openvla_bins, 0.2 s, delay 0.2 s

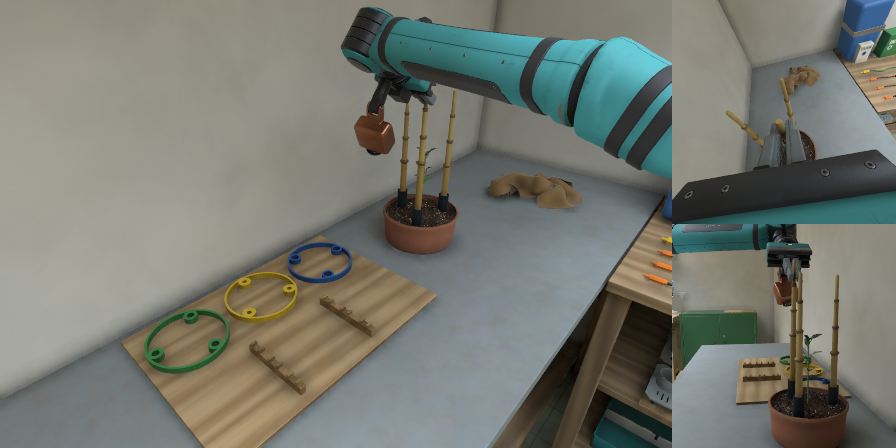R 190 -262 888, 58 19 79, 72 33 -61, 7. Base. Camera 590, -3 -87 -50

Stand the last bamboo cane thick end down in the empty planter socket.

128 131 130 128 128 128 0 128 128 128
